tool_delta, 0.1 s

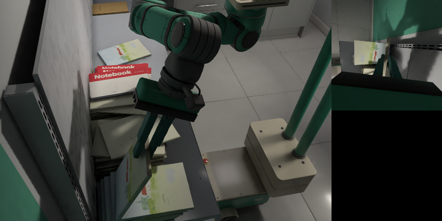R -46 540 396, -37 89 -25, -91 -40 -9, 17. Camera 802, 1 72 70, 100 -1 0

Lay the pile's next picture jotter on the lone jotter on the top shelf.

R500499500500500500483
